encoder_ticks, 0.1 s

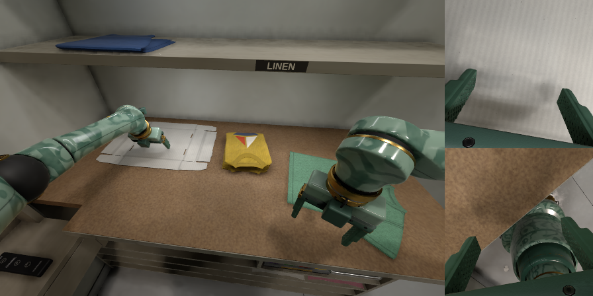R joints 109 50 -96 133 -119 105 -101, 379 -180 141, 0 0 -100, -50 -87 0, 90. L joints 82 36 -74 55 85 -69 39, 724 343 36, 46 0 -89, -1 -100 0, 91. Torso joints 257. Base. Head 6 40. Camera 186 8 501, 76 7 -65, 10 -100 0
3292,2614,957,3556,694,3243,903,90,2984,2458,1201,2671,3016,1267,2489,91,257,0,0,2048,2112,2505

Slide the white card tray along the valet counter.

3292,2614,958,3556,694,3243,903,90,2982,2444,1203,2644,3012,1280,2474,91,257,0,0,2048,2112,2505
